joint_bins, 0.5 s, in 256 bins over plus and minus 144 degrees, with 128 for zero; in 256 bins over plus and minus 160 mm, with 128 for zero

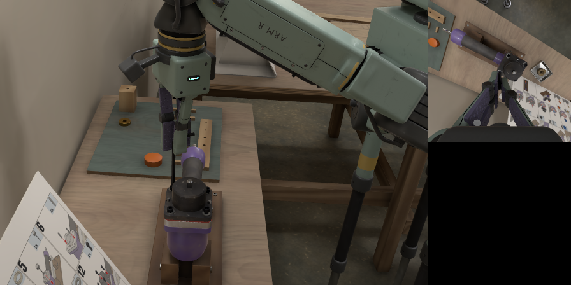R joints -62 113 67 85 67 113 -39, 699 125 260, 0 0 -100, -12 99 0, 4. Torso joints 580. Camera 898 758 666, -32 -79 -52, -94 34 6

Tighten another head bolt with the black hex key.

128 127 128 127 129 129 183 0 129
